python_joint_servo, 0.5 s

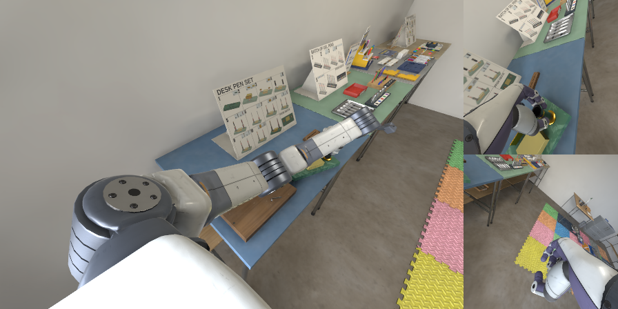R joints 136 76 -126 130 74 -68 56, 470 -300 1012, 0 0 -100, 100 0 0, 11, tips 18 28 107, 18 66 108, 6 43 74, -10 40 66, -21 39 59. L joints 60 6 -25 49 -6 -85 58, 765 244 852, 1 -1 -100, -70 -71 1, 17, tips 14 -32 125, 24 -63 125, 7 -65 126, -10 -40 66, -21 -39 60. Torso joints 635. Head 51 43. Camera 102 64 1352, 46 56 -69, 78 -63 0
right.servo_j([2.376, 1.324, -2.197, 2.262, 1.292, -1.182, 0.978])
right.gripper.move(0.011)
right.move_thumb(0.018, 0.028, 0.107)
right.move_index(0.018, 0.066, 0.108)
right.move_middle(0.006, 0.043, 0.074)
right.move_ring(-0.010, 0.040, 0.066)
right.move_little(-0.021, 0.039, 0.059)
left.servo_j([1.052, 0.109, -0.432, 0.854, -0.099, -1.476, 1.008])
left.gripper.move(0.017)
left.move_thumb(0.014, -0.032, 0.125)
left.move_index(0.024, -0.063, 0.125)
left.move_middle(0.007, -0.065, 0.126)
left.move_ring(-0.010, -0.040, 0.066)
left.move_little(-0.021, -0.039, 0.060)
torso.move(0.635)
head.move(0.888, 0.756)

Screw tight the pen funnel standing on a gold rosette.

right.servo_j([2.378, 1.326, -2.196, 2.266, 1.293, -1.184, 0.980])
right.gripper.move(0.012)
right.move_ring(-0.010, 0.041, 0.066)
left.servo_j([1.226, -0.019, -0.422, 0.468, -0.239, -1.532, 1.371])
left.gripper.move(0.000)
left.move_thumb(0.019, -0.062, 0.111)
left.move_index(0.021, -0.046, 0.119)
left.move_middle(0.005, -0.047, 0.118)
left.move_ring(-0.010, -0.040, 0.062)
left.move_little(-0.021, -0.039, 0.057)
